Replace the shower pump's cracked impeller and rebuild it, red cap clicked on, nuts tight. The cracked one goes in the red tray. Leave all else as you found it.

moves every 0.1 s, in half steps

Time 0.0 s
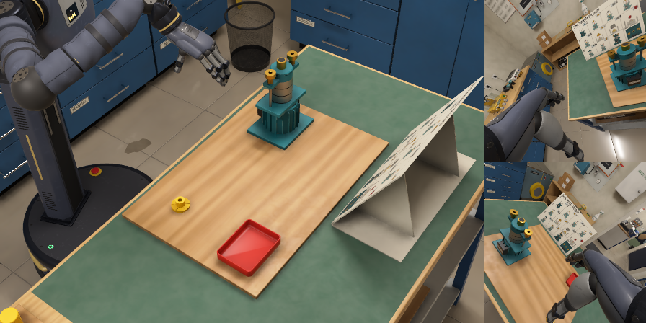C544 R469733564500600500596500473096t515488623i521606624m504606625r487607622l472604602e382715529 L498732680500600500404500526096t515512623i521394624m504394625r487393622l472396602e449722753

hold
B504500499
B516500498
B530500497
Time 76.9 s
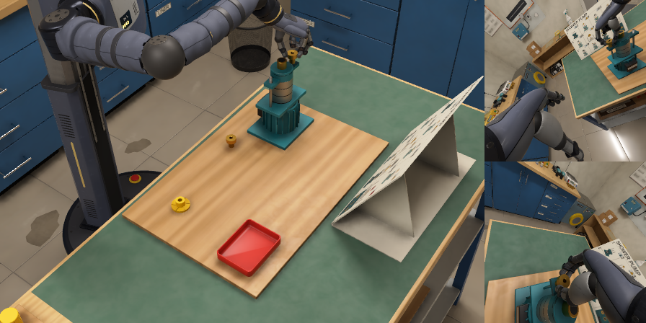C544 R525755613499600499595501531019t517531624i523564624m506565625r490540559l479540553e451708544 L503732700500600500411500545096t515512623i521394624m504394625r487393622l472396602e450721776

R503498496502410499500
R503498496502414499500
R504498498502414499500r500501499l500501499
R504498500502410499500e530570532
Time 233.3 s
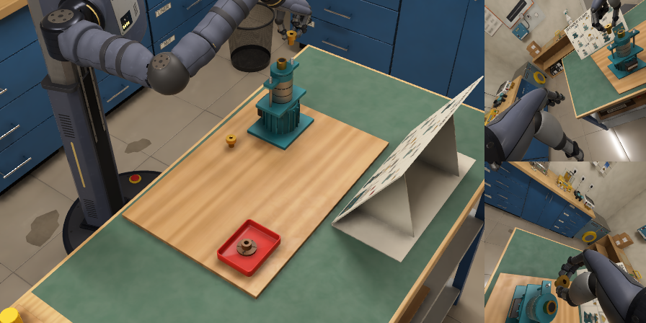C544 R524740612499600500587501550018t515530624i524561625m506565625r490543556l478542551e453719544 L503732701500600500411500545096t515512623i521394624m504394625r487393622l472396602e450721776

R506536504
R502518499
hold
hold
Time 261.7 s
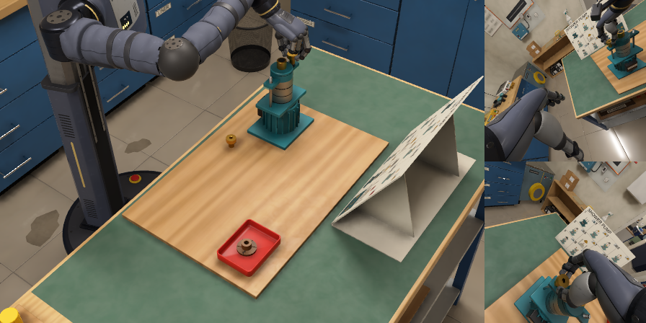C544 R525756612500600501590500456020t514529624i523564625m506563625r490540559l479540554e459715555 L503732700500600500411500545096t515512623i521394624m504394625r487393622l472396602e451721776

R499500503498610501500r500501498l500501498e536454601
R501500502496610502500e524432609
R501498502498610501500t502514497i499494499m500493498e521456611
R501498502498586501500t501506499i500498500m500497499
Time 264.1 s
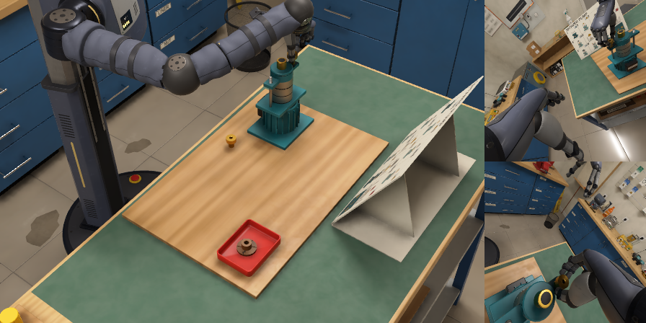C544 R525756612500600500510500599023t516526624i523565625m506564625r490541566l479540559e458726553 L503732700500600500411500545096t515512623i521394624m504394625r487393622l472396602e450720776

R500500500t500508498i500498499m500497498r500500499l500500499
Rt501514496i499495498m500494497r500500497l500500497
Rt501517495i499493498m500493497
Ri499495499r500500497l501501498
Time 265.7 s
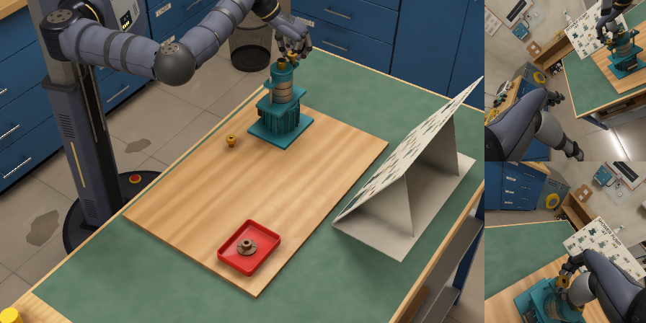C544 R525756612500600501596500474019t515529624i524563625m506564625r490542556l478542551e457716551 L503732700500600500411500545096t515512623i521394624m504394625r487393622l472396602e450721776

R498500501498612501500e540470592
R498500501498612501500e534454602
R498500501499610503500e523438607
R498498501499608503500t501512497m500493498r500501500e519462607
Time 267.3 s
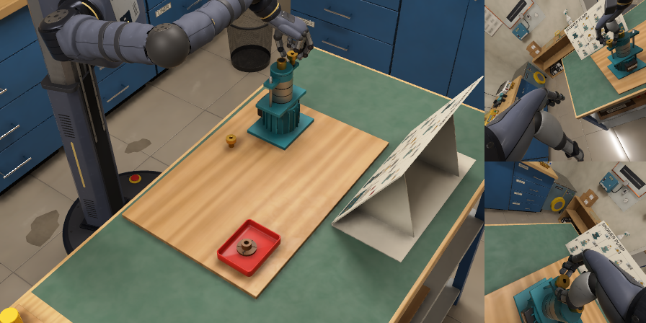C544 R525756613499600499600501501027t515526624i524567625m506568625r490542559l478542553e452705547 L503732700500600500411500545096t515512623i521394624m504394625r487393622l472396602e450721776

R501500497502408499500r500500503l501498503
R502500499503414501500t500499501i500501501r500501503l501498503
R502500499503432501500t500503501i500497501m500495500r500499505l501498504
R502500499502456499500t500504500
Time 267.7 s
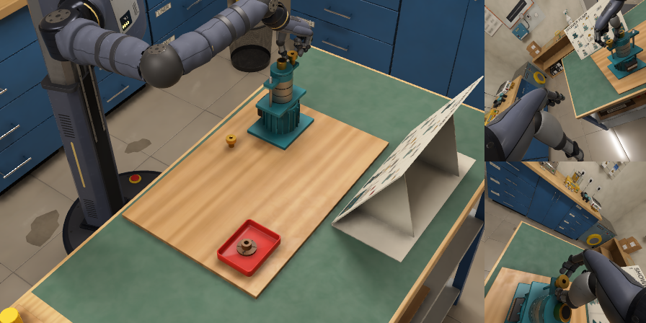C544 R525756612500600500580500560027t515526625i524568626m506567625r490542563l479539557e450713541 L503732700500600500411500545096t515512623i521394624m504394625r487393622l472396602e450720776

R500502500502496499500t500506500i500495500m500495500
R500502500500544500500t500505499i499498499m500499499e496472502
R498500501498574501500t501511497i499496498m500497498r500500498l500501498e503474510
R498500501500588500500t502513496i499494498m500495497r500500497l501500497
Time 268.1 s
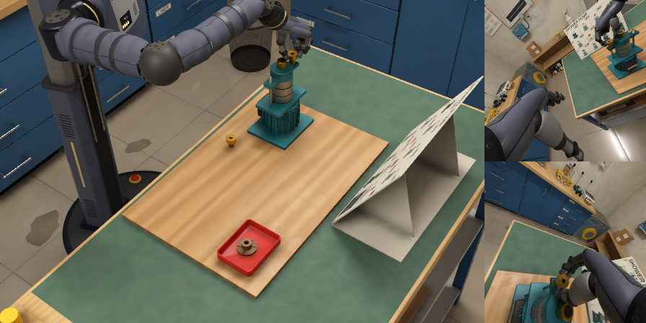C544 R525756612500600499592500540021t514529624i524565625m506565625r490541565l479539559e450710542 L503732700500600500411500545096t515512623i521394624m504394625r487393622l472396602e450721776

R501500502500596500500t503513496i499493498m500494498l501500497
R501500502500598500500t504514496i499492498m500493498r500500497l501500498
R501500502500596500500t504515496i499492498r500500497l500500498
R501500502498596501500l500500498e537480577
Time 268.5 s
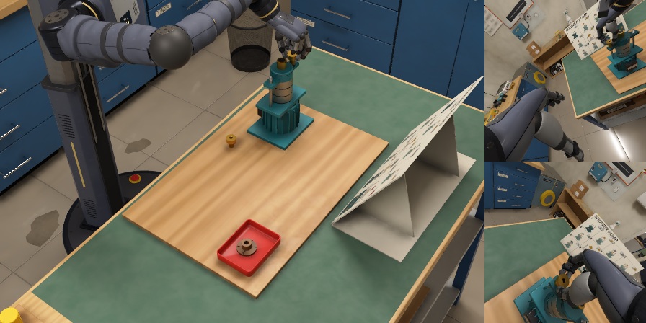C544 R525756612500600501595500470019t514530624i524564625m506564625r490541561l479539555e456706552 L503732700500600500411500545096t515512623i521394624m504394625r487393622l472396602e450721776

R501500502498598501500r500500497l500500498e536476587
R501500502498598501500
R501500502498596501500r500501497l500501498e530500590
R501500502498596501500
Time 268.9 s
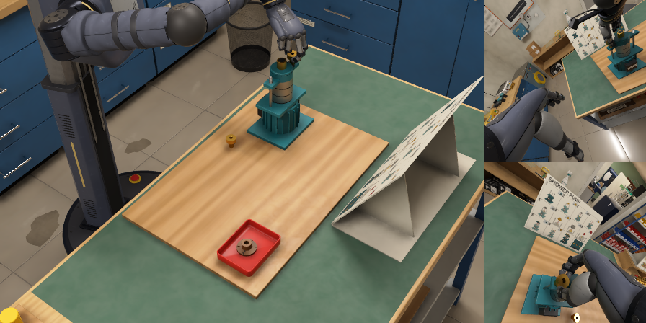C544 R525756612500600501551500414019t514530624i524564625m506564625r490541558l479540553e463703570 L503732700500600500411500545096t515512623i521394624m504394625r487393622l472396602e450721776

R501498502498588501500
R500498500500560500500t504516495r500501499l500501499
R500500500500532500500
R500500500501514502500
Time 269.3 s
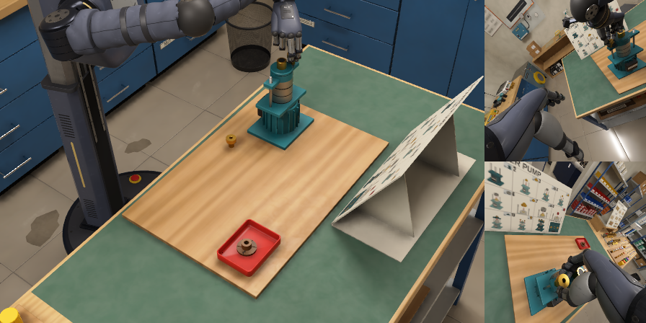C544 R525756612501600500507500400019t514530624i524564625m506564625r490542557l478541551e466706582 L503732700500600500411500545096t515512623i521394624m504394625r487393622l472396602e450721776

Rt505515495m499493497r499501499l500501499
hold
hold
R500498500t503510497i499495498m500496498
R500496500t501502500i500499500m500499500
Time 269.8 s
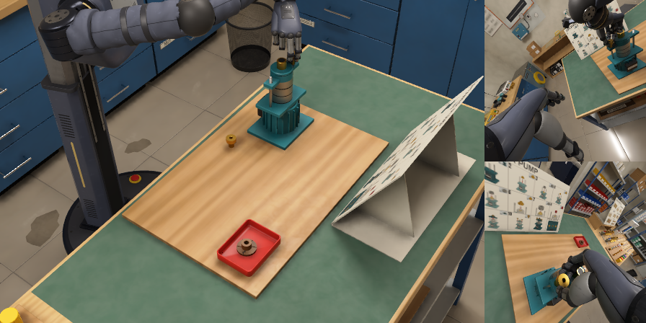C544 R525756612500600500505500400019t515530624i524565625m506564625r490543556l478542551e466707583 L503732700500600500411500545096t515512623i521394624m504394625r487393622l472396602e450721776

R500490500t500499500i500501500m500501500
R500480500t500498500i500502500m500503500
R497464499500492500500t500497500i500503500m500504500e494472496
R491452496500484500500t500501500i500501500m501500500
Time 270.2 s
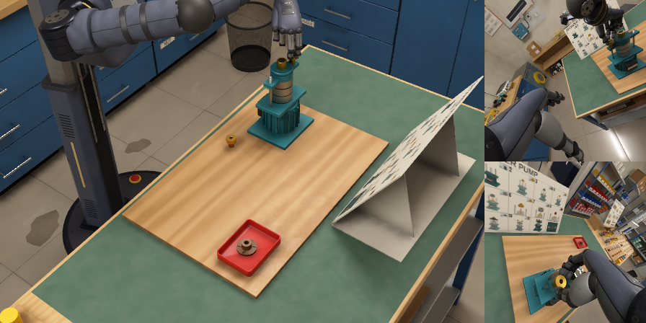C544 R525752613500600500507500400025t514527624i524567625m506567625r489543556l478542551e465704582 L503732700500600500411500545096t515512623i521394624m504394625r487393622l472396602e450721776

R472454481500478500500t500496500i500503500m500503500r500498504l500500503e480458452
R453466466500472500500m500503500r500499503l500499504e467446427
R434482451500470500500r500498507l501498506e451432413
R418496441500470500500t501499500l501499503e436430407
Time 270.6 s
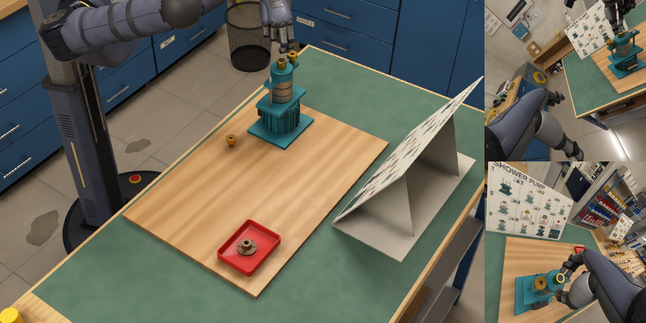C544 R516744606501600500527500404031t514524624i524570625m506570625r490541560l478541555e458692568 L503732700500600500411500545096t515512623i521394624m504394625r487393622l472396602e450721776

R410502438501470502500r500500503l500500503e435460399
R408504439501468502500r500500502l500500502e437492395
R414516441499466503500r500500502e436508398
R422534444499464503500e436516409
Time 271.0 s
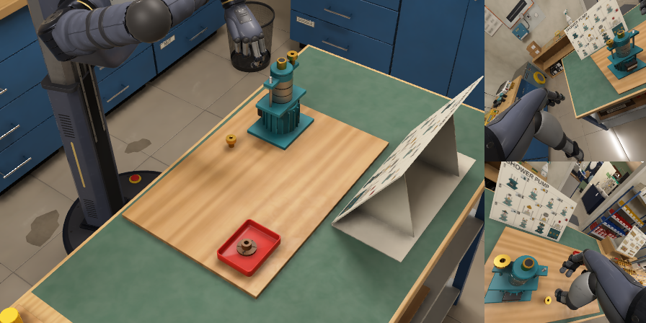C544 R496746592501600500549500413032t515524624i524570625m506570625r490540564l478540558e444687545 L503732700500600500411500545096t515512623i521394624m504394625r487393622l472396602e450721776

R438562458501462502500r500500502
R454584472500464500500l501499501
R472598485498466501500
R485606492499468503500e493554470
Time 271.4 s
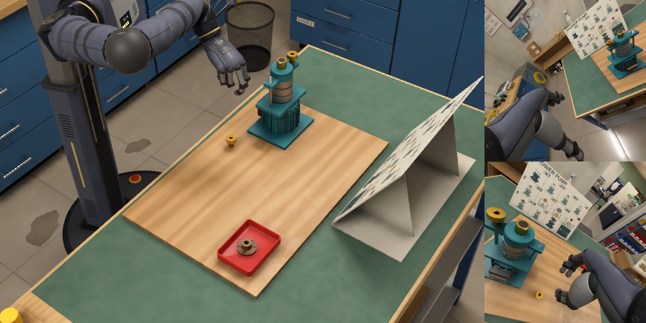C544 R486763585500600500571499430032t515524624i524570625m506570625r490540566l479539559e435697532 L503732700500600500411500545096t515512623i521394624m504394625r487393622l472396602e450721776

R490610494501468502500e493554474
R487606493502470499500e493558477
R488594495502476499500e496554484
R494576496500484500500
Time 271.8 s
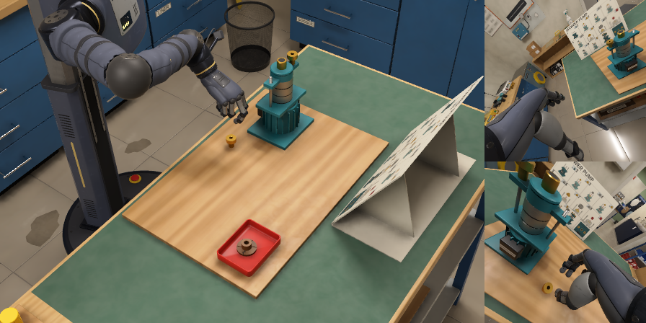C544 R483786584500600500585501447032t515524624i524570625m506570625r490540566l479539559e434709527 L503732700500600500411500545096t515512623i521394624m504394625r487393622l472396602e450721776

R499546498
R500520500
R500506500
hold
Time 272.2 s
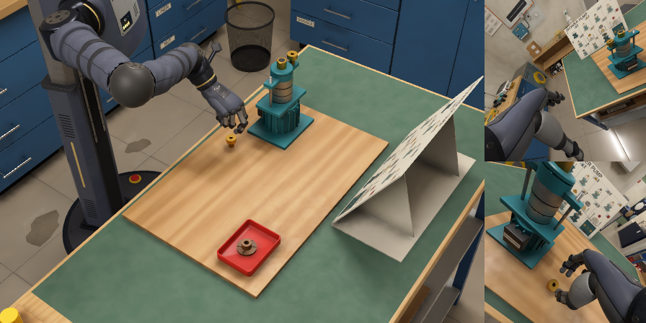C544 R483792584499600500586501450032t515524624i524570625m506570625r490540566l479539559e435713527 L503732700500600500411500545096t515512623i521394624m504394625r487393622l472396602e451721776

hold
hold
R500530500
R500558500
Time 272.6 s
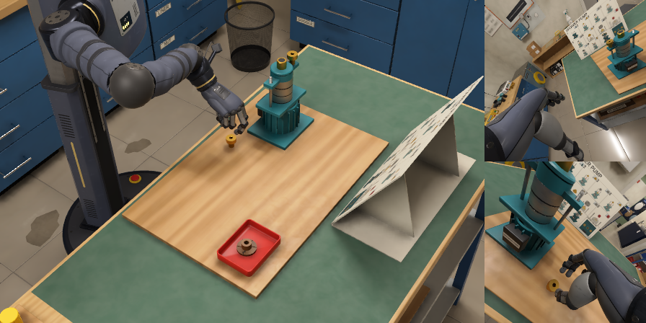C544 R483795584500600500586500450032t515524624i524570625m506570625r490540566l479539559e436714527 L503732700500600500411500545096t515512623i521394624m504394625r487393622l472396602e451721776

R498554501e514528506
R500532500t500503500i499496500m500496500 Le496498502
R500518500t500504500i499495500
R497510499t500504500i500495500m500496500
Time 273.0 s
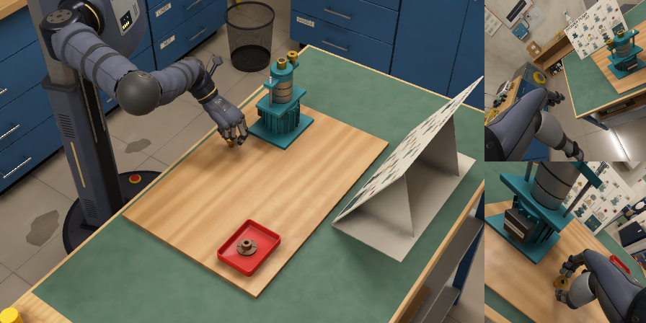C544 R483803584499600500586501450026t515526624i524567625m506567625r490540566l479539559e438720528 L503732700500600500411500545096t515512623i521394624m504394625r487393622l472396602e450721776

R500502500t500504500i500495500m500496500
Rt500504500i500495500m500496500
Rt500499500i500499500m500495500
Rt500504499i500498499m500499499
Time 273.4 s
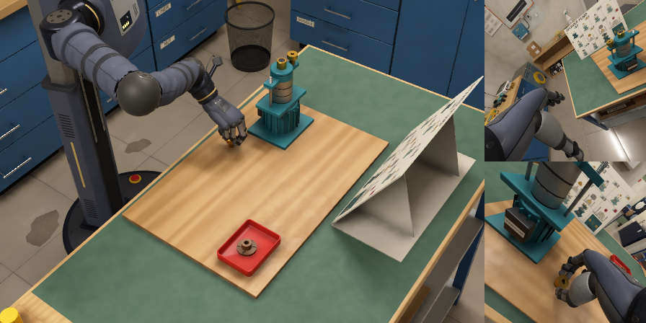C544 R483804584500600500586500450022t515526625i524563626m506564626r490540566l479539559e438720528 L503732700500600500411500545096t515512623i521394624m504394625r487393622l472396602e450721776

Rt501512497i499495498m500497498r500500497l500500498
R500498500t501517496i499493498m500496498
R500490500500498500500t501512497i499495499r500500497l501500497
R500470500499492498500t501512497i499494498m500494498r500500497
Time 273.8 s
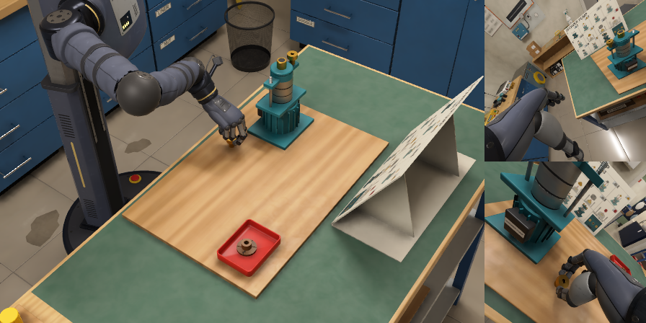C544 R483803584499600500587500450020t515529624i524563625m506564625r490540563l479539557e437719528 L503732700500600500411500545096t515512623i521394624m504394625r487393622l472396602e450721776

R500450500499484498500i499493498l501501498
R500422500500476500500r500500497l500501498e462442479
R501400502501468502500t501514496i499493498m500493497l500500498e447428475
R506392504500464500500t502516495i498492498m500492497r500501497l500500498e441430476
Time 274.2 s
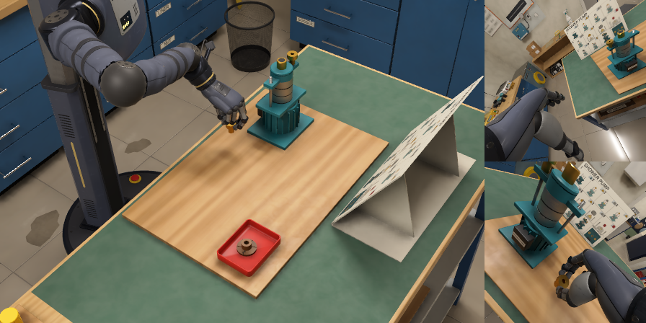C544 R483787584500600500594500466020t515529624i524563625m506564625r490540560l479540554e430708524 L503732700500600500411500545096t515512623i521394624m504394625r487393622l472396602e450721776

R509392504500464500500r500501497l500501498e442440483
R510392506500466500500l500501498e445448485
R510392506501466502500i499491497r500501498e448454491
R512392505501464502500e452458493
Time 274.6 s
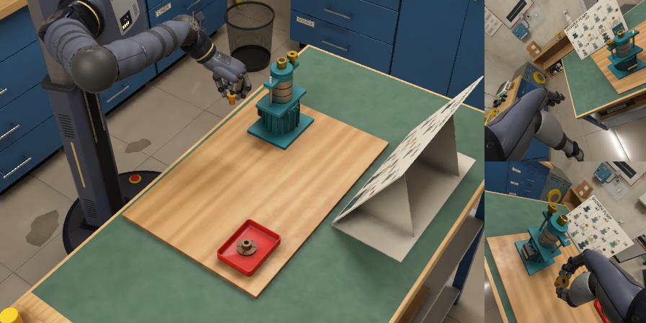C544 R485763585500600500600500492019t515529624i524563626m506564625r490541557l478541552e418696521 L503732700500600500411500545096t515512623i521394624m504394625r487393622l472396602e450721776

R513394504502464499500
R522402509500464500500r500501499l500501499
R535418511500464500500
R561442518500464500500
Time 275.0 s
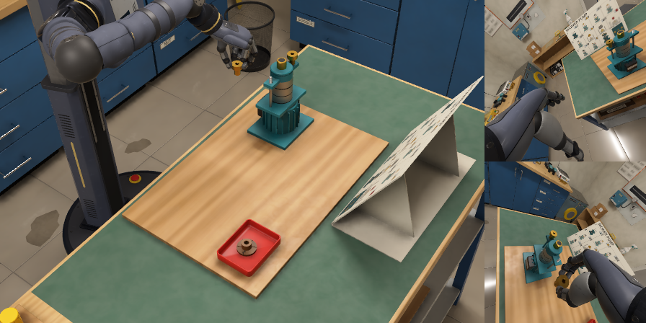C544 R490742587500600500598500519019t515529624i524562625m506564625r490542556l478542551e413691521 L503732700500600500411500545096t515512623i521394624m504394625r487393622l472396602e450721776

R579468522500464500500
R581490522500468500500e559502528
R572508517500476500500e554508526
R546530510499484498500e540518516
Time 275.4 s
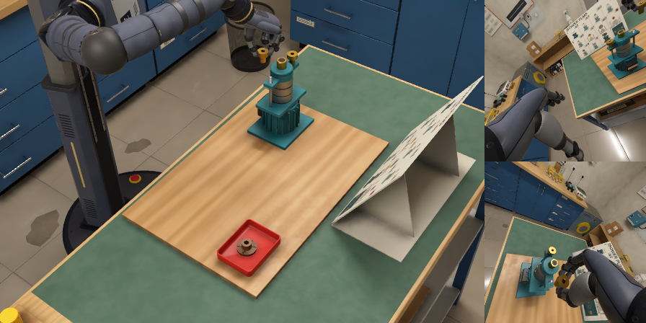C544 R507739592499600500591501541019t515529624i524562625m506564625r490542556l478542551e426691527 L503732700500600500411500545096t515512623i521394624m504394625r487393622l472396602e450721776

R523544506501492497500e522522504
R507534501
R500516500500498500500
hold
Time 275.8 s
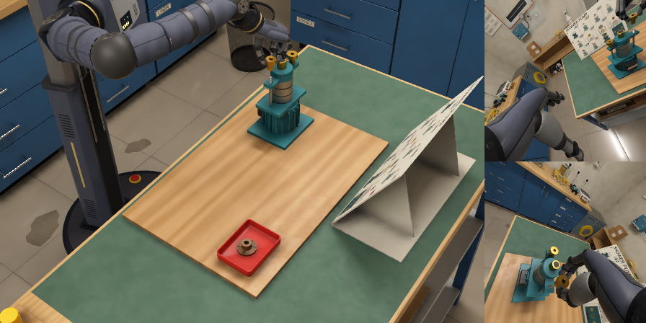C544 R510745592500600500589500545019t515529624i524562625m506564625r490542556l478542551e429695528 L503732700500600500411500545096t515512623i521394624m504394625r487393622l472396602e450721776

hold
R500500500
hold
hold
hold
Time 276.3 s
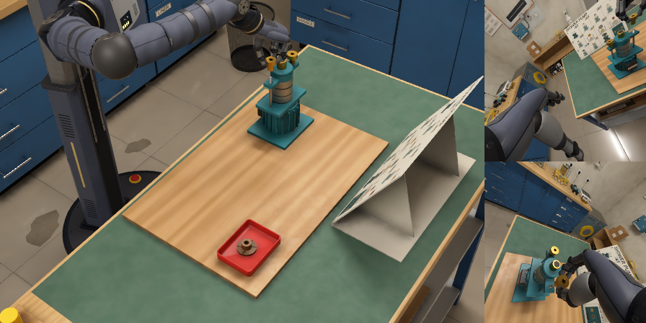C544 R510746592500600500589500545019t515529624i524562625m506564625r490542556l478542551e429695528 L503732700500600500411500545096t515512623i521394624m504394625r487393622l472396602e450721776

R498514501
R498528501
R499528498
R501520497
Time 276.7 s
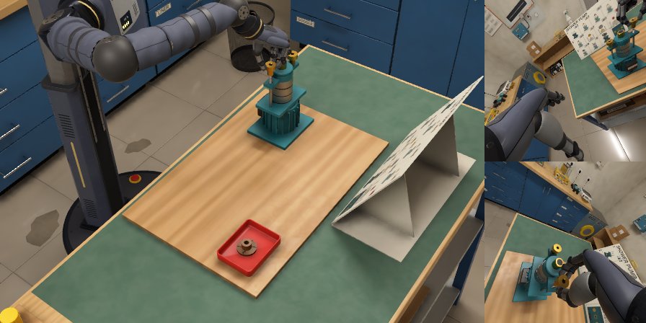C544 R510750592500600500589500545019t515529624i524562625m506564625r490542556l478542551e429697527 L503732700500600500411500545096t515512623i521394624m504394625r487393622l472396602e450721776

R499516498
R498512501
R498506501
hold
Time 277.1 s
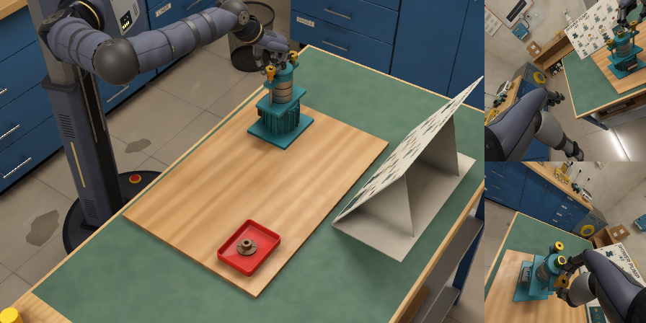C544 R510753592500600500589500545019t515529624i524562625m506564625r490542556l478542551e430698527 L503732700500600500411500545096t515512623i521394624m504394625r487393622l472396602e450721776

R500500500
hold
R500500500
R500506500
R500512500
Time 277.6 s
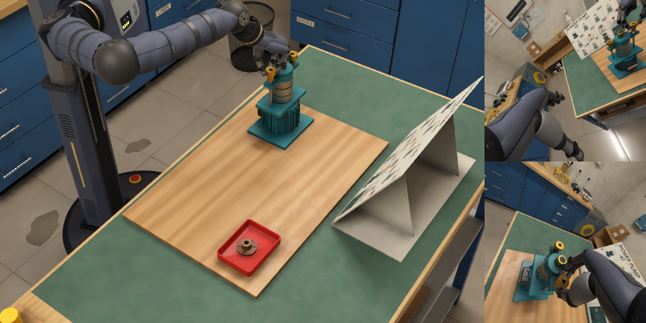C544 R510754592500600500589500545019t515529624i524562625m506564625r490542556l478542551e430698527 L503732700500600500411500545096t515512623i521394624m504394625r487393622l472396602e450721776

hold
R499502498500506500500
R501500497500534500500
R501502497500564500500
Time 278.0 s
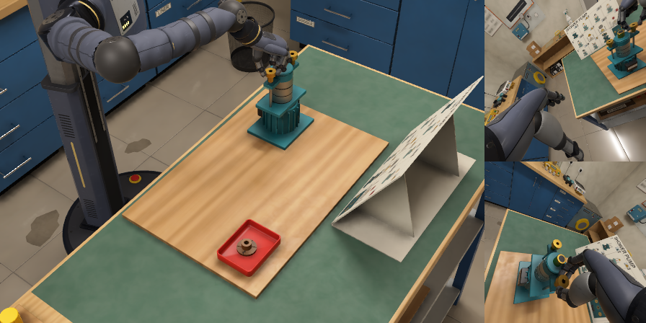C544 R510754592500600500596500529019t516529624i524562625m506564625r490542556l478542551e430697528 L503732700500600500411500545096t515512623i521394624m504394625r487393622l472396602e450721776

R499502498500582500500e524474528
R499502498500594500500
R501502497500602500500
R501500497498606501500
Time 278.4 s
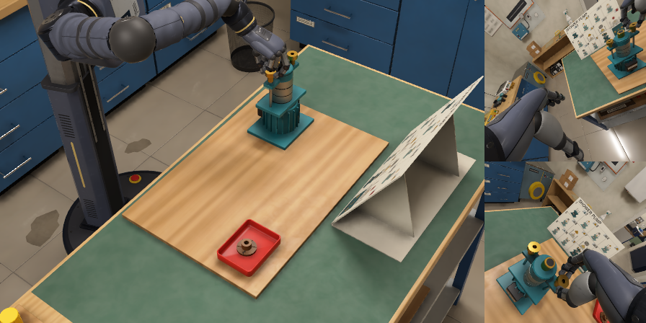C544 R510755592500600501591500459019t516529624i524562625m506564625r490542556l478542551e437691536 L503732700500600500411500545096t515512623i521394624m504394625r487393622l472396602e450720776

R501500497498608501500e559474584
R499502498498608501500e554472592
R499500498500608500500e551484591
R499500498500608500500
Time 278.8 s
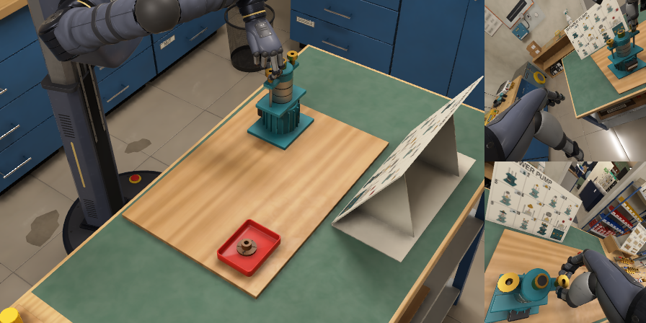C544 R510754592501600500533500405019t516529624i524562625m506563625r490542556l478542551e449686555 L503732701500600500411500545096t515512623i521394624m504394625r487393622l472396602e450721776

R499500498500608500500e545518571
R499500498499608503500e539520568
R499502498499606503500e530512568
R499500498500606500500t503517495i498493498r500501500e525514557
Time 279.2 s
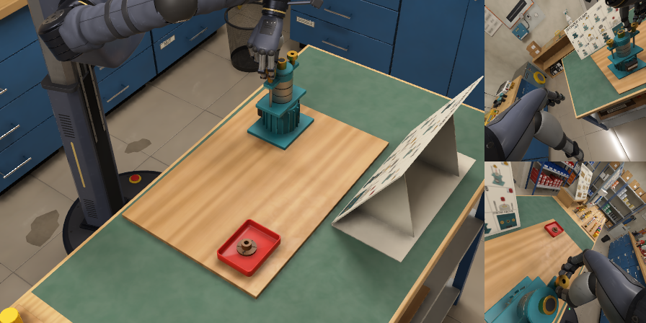C544 R510755592500600500453500412019t515529624i524562625m506563625r490542556l478542551e458690570 L503732700500600500411500545096t515512623i521394624m504394625r487393622l472396602e450721776

R497500499499596498500t502511497i499495499m499495498
R499500498500564500500t500502500i500499500m500499500r499500500
R500500500500518500500t500499500i500501500m500501500r500499500e504504507
R500500500502458499500t500498500i500502500m501502500
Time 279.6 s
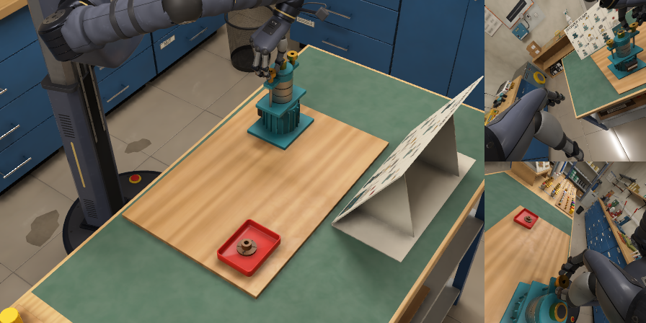C544 R510755592500600500427500431022t516527624i524563626m506565625r490542556l478542551e461693575 L503732700500600500411500545096t515512623i521394624m504394625r487393622l472396602e450721776

R498500501502410499500t500497500i500504500m500503500e476458479
R497500499500392500500m500503500
R499498498500390500500
R502498499500390500500i500502500r500499502l500499502e459462447
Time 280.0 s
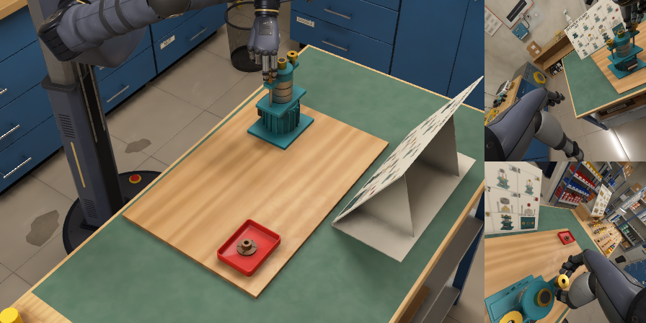C544 R510755592500600500499500400028t516525624i524567626m506568625r490542556l478542551e455685568 L503732701500600500411500545096t515512623i521394624m504394625r487393622l472396602e450721776

R499500498500390500500m500501500r500499503l500499503
R497500499502392499500r500499507l501498506
R498500501502392499500l500499504e446494417
R500500500502392499500l500500503
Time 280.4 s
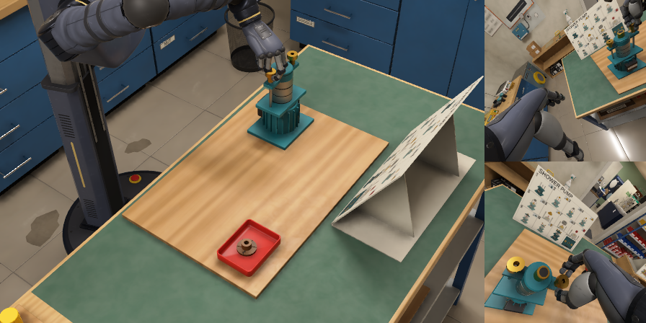C544 R510755592499600500574500432029t516524624i524568626m506569625r490540563l478540556e444681552 L503732700500600500411500545096t515512623i521394624m504394625r487393622l472396602e450721776

R500498500500392500500r500500502l500500502e444520412
R499500498502394499500r500500502
R501500497502398499500r500500502e449538427
R501500497502408499500l501500501
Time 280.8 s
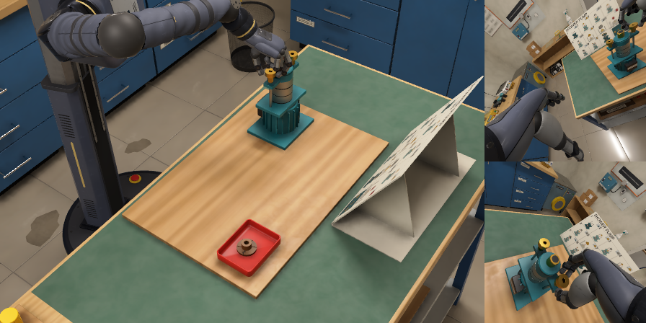C544 R510755592500600499600500505029t516524624i524568626m506569625r490540565l478540558e433687535 L503732700500600500411500545096t515512623i521394624m504394625r487393622l472396602e450721776

R502500499502418499500
R504500498502430499500t499505500i499494500m500495500l501499501
R504500498503452501500l500499501
R502502499503486501500t500505500m500495500
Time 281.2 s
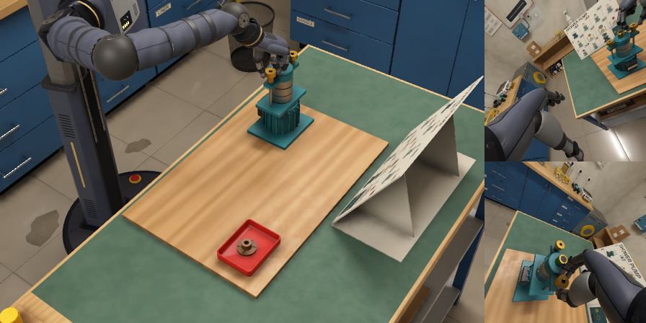C544 R510755592500600500588500547023t515527625i524564626m506565625r490540566l479539559e430696528 L503732700500600500411500545096t515512623i521394624m504394625r487393622l472396602e450721776

R499502498500532500500t500502499i500498499m500499499e499474512
R497502499498564501500t501509497i500495498m500497498r500500499l500500499e507462523
R500500500501580502500t502515495i499492497m500494497r500500497l501500497e523488522
R500500500500592500500t502516495i498490497m499493497e541500531
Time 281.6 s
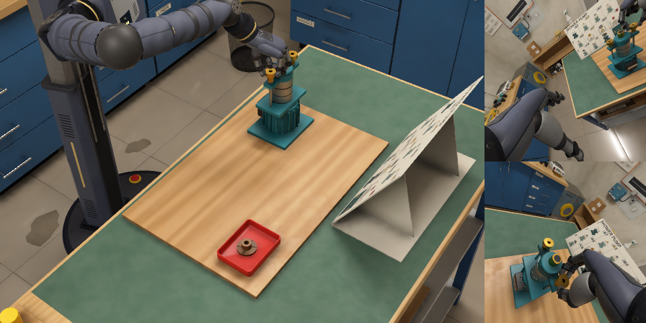C544 R510755592499600500600501500020t514529623i524564625m507564624r490540564l479539557e432692531 L503732701500600500411500545096t515512623i521394624m504394625r487393622l472396602e450721776

R502500499500604500500t503515496r500500497l501501497
R502500499500608500500r500500497e559470575
R500498500498610501500t503515496m500495499l500500498
R500498500498612501500r500500497l500500498e558480592
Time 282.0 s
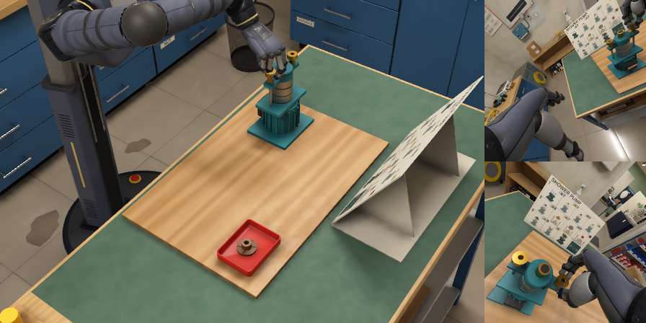C544 R510755592500600501569500427019t514529624i524564625m506563624r491540561l479540555e443688545 L503732701500600500411500545096t515512623i521394624m504394625r487393622l472396602e450721776

R502500499498612501500e555486593
R502500499498610501500r499501497l500501498
R502500499498610501500e545516576
R501500497501612502500e539520568
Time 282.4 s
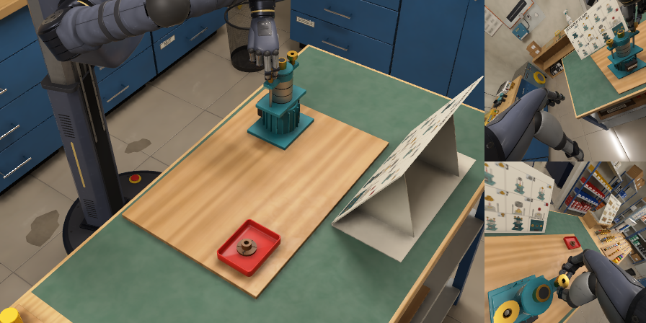C544 R510755592501600500493500400019t514529624i524563625m506563625r490541558l479541552e454688563 L503732701500600500411500545096t515512623i521394624m504394625r487393622l472396602e450721776

R501500497501612502500t504516495r500501498l500501499e531516565
R499500498501610502500e526520556
R499500498500596500500t503510498i499495499m500497499r500501500
R501498497500564500500t500502500i500499500m500499500r500499501l500499501e514520520
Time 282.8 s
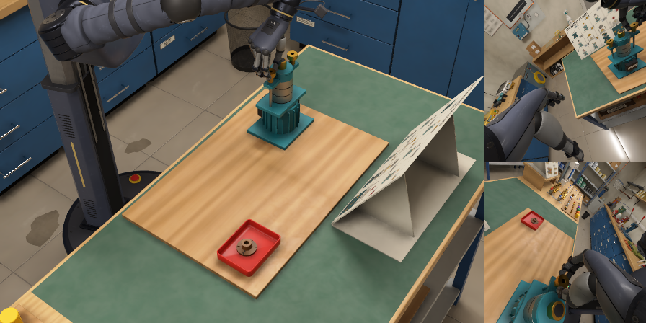C544 R510755592500600499427499432020t513529624i524564625m506563625r490542557l478541552e460692574 L503732701500600500411500545096t515512623i521394624m504394625r487393622l472396602e450721776

R501498497503516501500t500499500i500501500m500501500
R499500498503452501500t501498500i500502500m500502500
R500500500502408499500t501497500i500503500m500503500e475460477
R500500500502392499500
